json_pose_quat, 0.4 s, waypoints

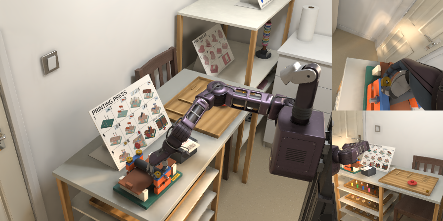R 536 138 116, 0 1 -100, 82 57 0, 18, tips 8 25 103, 20 53 104, 6 57 105, -8 34 48, -18 34 43. Base. Camera 170 1191 1153, 25 -80 -55, -95 -30 0
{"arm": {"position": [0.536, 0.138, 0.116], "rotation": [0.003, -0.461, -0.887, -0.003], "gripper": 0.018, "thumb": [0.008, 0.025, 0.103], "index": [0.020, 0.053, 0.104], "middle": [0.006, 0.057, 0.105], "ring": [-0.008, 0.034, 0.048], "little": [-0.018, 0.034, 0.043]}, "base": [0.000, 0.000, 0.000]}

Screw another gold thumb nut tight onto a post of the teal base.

{"arm": {"position": [0.538, 0.136, 0.116], "rotation": [0.002, -0.539, -0.842, -0.003], "gripper": 0.004, "thumb": [0.018, 0.050, 0.092], "index": [0.018, 0.044, 0.101], "middle": [0.004, 0.041, 0.098], "ring": [-0.008, 0.035, 0.048]}}
